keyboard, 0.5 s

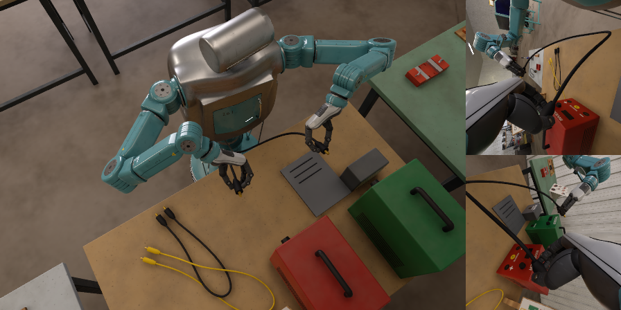R 0 968 346, 15 81 -57, 96 2 29, 18, tips 15 29 124, 21 61 126, 4 63 125. L 267 968 472, 23 76 -60, 95 -5 31, 18, tips 17 -32 124, 19 -66 124, 4 -63 126. Base. Camera 1334, -1 91 41, 100 1 0

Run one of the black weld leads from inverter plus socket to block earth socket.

R> x15 L> x15 B 0 0 12.0
